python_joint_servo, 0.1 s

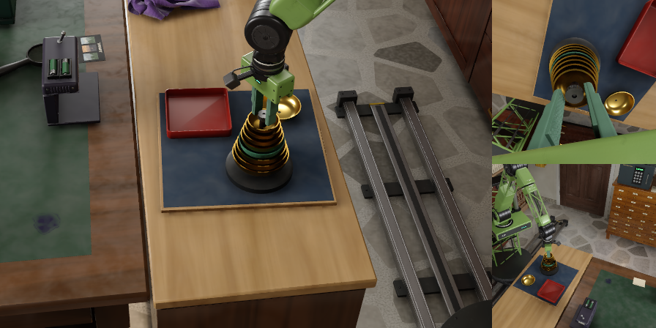R joints -5 29 115 0 36 125, 739 58 170, 0 0 -100, 87 -50 0, 32. Torso joints 581. Camera 399 1276 1332, 20 -67 -72, -94 -34 5
arm.servo_j([-0.085, 0.512, 2.014, 0.000, 0.620, 2.178])
arm.gripper.move(0.032)
torso.move(0.581)

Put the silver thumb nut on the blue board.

arm.servo_j([-0.085, 0.512, 2.014, 0.002, 0.620, 2.534])
